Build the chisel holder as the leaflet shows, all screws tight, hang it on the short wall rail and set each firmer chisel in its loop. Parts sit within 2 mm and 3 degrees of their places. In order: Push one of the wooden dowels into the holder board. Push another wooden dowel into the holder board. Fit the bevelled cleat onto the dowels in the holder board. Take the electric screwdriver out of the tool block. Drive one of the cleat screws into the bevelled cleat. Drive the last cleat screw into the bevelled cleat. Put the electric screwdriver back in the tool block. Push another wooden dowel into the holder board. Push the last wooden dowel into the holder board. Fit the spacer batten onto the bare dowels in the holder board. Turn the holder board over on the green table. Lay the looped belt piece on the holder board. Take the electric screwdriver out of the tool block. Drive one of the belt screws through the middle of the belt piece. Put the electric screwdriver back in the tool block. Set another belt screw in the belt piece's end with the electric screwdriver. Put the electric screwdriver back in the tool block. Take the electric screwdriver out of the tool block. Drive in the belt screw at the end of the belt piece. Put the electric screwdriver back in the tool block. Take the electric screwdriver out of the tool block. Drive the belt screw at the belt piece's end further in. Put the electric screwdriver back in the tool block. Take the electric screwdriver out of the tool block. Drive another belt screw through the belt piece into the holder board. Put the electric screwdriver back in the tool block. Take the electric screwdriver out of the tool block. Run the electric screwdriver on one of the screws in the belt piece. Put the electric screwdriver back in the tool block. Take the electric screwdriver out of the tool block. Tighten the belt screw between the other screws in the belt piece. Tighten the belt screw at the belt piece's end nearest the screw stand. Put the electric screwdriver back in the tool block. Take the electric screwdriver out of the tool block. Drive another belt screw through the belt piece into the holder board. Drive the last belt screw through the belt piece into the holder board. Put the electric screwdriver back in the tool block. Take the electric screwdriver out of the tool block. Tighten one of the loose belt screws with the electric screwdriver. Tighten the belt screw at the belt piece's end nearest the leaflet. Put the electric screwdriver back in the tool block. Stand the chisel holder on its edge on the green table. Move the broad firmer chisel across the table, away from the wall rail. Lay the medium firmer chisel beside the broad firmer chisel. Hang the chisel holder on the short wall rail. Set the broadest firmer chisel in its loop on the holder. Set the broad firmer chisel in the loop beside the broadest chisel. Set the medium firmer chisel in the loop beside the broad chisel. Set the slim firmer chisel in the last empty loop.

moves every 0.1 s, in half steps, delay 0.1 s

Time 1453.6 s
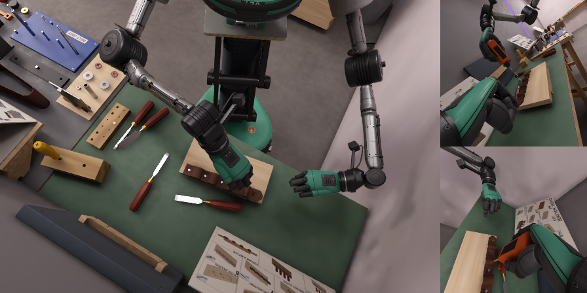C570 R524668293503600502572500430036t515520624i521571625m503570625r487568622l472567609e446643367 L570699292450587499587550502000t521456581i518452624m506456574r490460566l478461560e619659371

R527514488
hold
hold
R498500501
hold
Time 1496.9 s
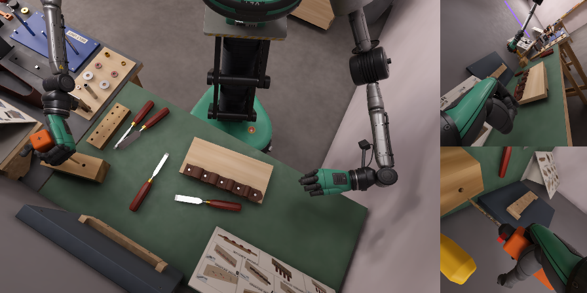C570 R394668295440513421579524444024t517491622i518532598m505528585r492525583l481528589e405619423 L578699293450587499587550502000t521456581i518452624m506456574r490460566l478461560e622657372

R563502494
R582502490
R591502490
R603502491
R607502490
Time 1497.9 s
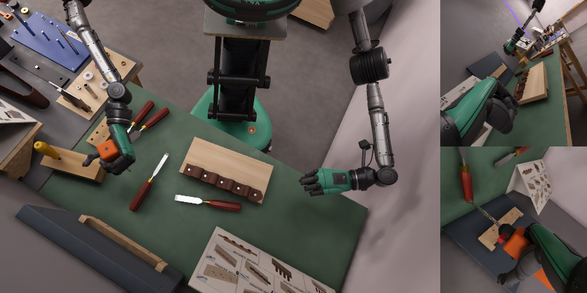C570 R437669289440513421579523443022t518493623i518532598m505528585r492525583l481528589e408632411 L578699293450587499587550501000t521456581i518452624m506456574r490460566l478461560e622657372

R608502486e534542442
R610502486
R608502486500500498500
R608504486
R607504488
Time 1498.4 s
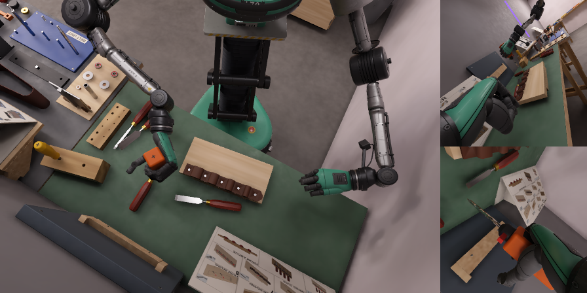C570 R466670285440514421579522443022t518493623i518532598m505528585r492525583l481528589e418644396 L578699293450587499587550502000t521456581i518452624m506456574r490460566l478461560e622657372

R609502488
R607500488500500498500e571530442
R607500488e574524445
R607502488e580522449
R609502488e585522454
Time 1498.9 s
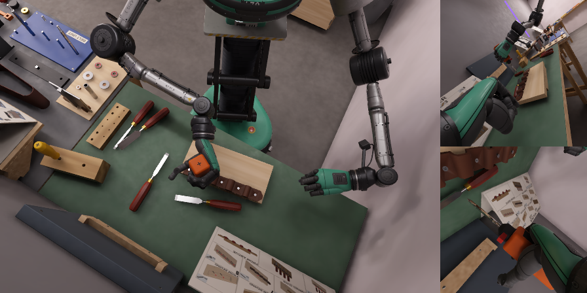C570 R494671281440514422579522443024t517491622i518532598m505528585r492525583l481528589e436653381 L578699293450587499587550502000t521456581i518452624m506456574r490460566l478461560e622657372

R607502490e588516459
R598506492e583512468
R574520492e566512480
R546530496e543512491
R519520498
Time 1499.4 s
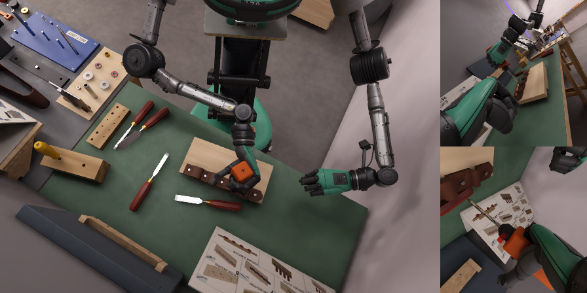C570 R519674277439514422579522443023t518492622i518532598m505528585r492525583l481528589e457658371 L578699293450587499587550501000t521456581i518452624m506456574r490460566l478461560e622657372

R504504501
hold
hold
hold
hold
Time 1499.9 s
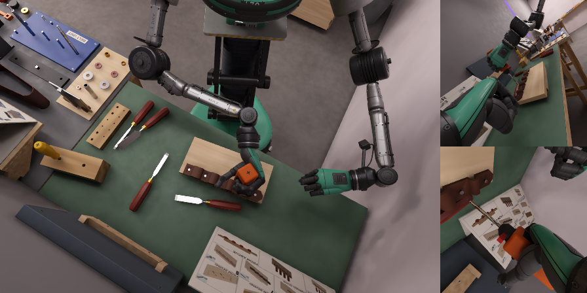C570 R522677277440514421579522443022t518493623i518532598m505528585r492525583l481528589e460659371 L578699293450587499587550502000t521456581i518452624m506456574r490460566l478461560e622657372

R501506506503500497500
R500512508
R500512508
R499508504
R500504502
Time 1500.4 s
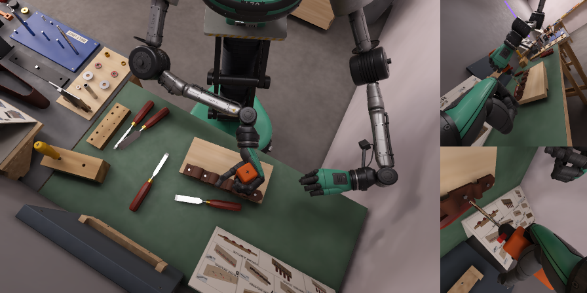C570 R522679278440515422580521443023t517492622i518532598m505528585r492525583l481528589e459660372 L578699293450587499587550502000t521456581i518452624m506456574r490460566l478461560e622657372

hold
hold
hold
hold
R502498500
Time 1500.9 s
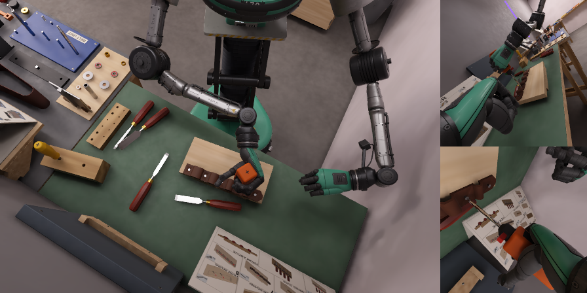C570 R522680278440515422580521443024t517491622i518532598m505528585r492525583l481528589e459660372 L578699293450587499587550502000t521456581i518452624m506456574r490460566l478461560e622657372

hold
R502500500
R500502500
R500504500
R500506500
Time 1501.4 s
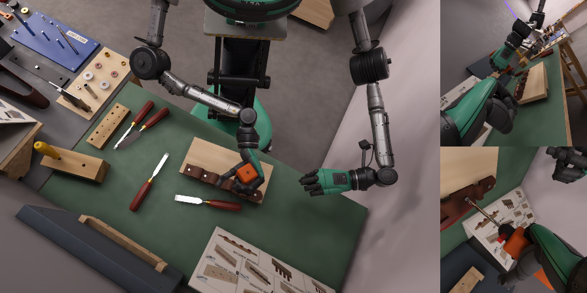C570 R522680278440515422580521443023t518492623i518532598m505528585r492525583l481528589e460660372 L578699293450587499587550501000t521456581i518452624m506456574r490460566l478461560e622657372

R500506500
hold
hold
hold
hold
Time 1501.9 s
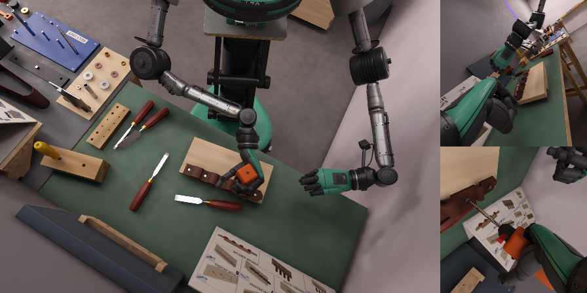C570 R522681278440516421580521444022t518493623i518532598m505528585r492525583l481528589e460660372 L578699293450587499587550502000t521456581i518452624m506456574r490460566l478461560e622657372

hold
R500506502
R500512500500502498500
R500516500
R500520502
hold
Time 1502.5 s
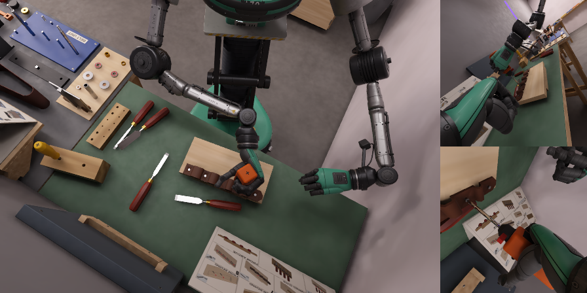C570 R522681278440516421580521444024t516491622i518532598m505528585r492525583l481528589e460660372 L578699294450587499587550501000t521456581i518452624m506456574r490460566l478461560e622657372

hold
R500514500
R500510502
R500506502
R501502502
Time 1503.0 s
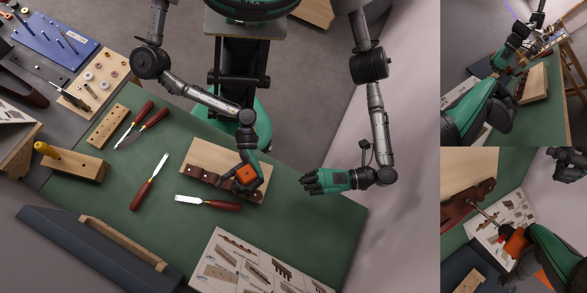C570 R522681278441517421580521444024t517491622i518532598m505528585r492525583l481528589e460660372 L578699294450587499587550501000t521456581i518452624m506456574r490460566l478461560e622657372

hold
hold
hold
hold
hold
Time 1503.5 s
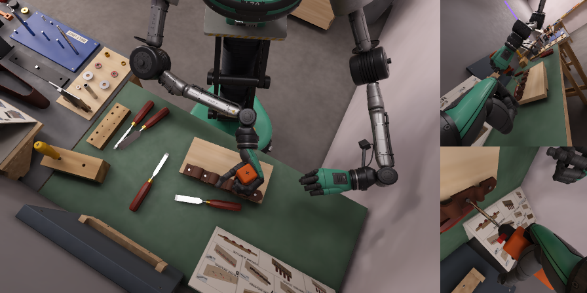C570 R522681278440516421580521444022t518493623i518532598m505528585r492525583l481528589e460660372 L578699293450587499587550501000t521456581i518452624m506456574r490460566l478461560e622657372

R500508502
R500514500
R500520500
R500524502
R500524502
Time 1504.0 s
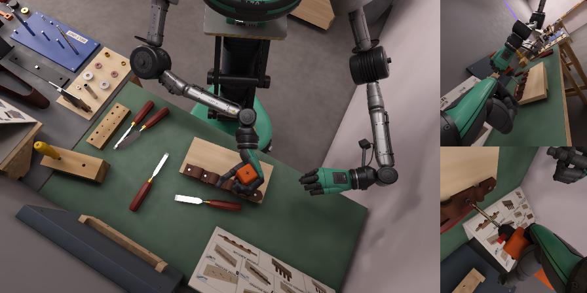C570 R522681278441517421580521444024t516491622i518532598m505528585r492525583l481528589e460660372 L578699294450587499587550501000t521456581i518452624m506456574r490460566l478461560e622657372

hold
R500518500
R500512502
R500508502
R501504502
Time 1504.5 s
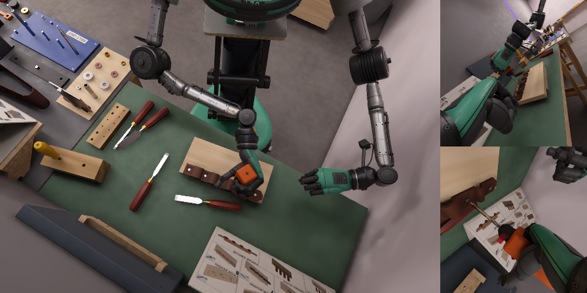C570 R522681278441517421580521444024t517491622i518532598m505528585r492525583l481528588e460661372 L578699294450587499587550501000t521456581i518452624m506456574r490460566l478461560e622657372

R501502502
hold
hold
hold
hold
R500510502
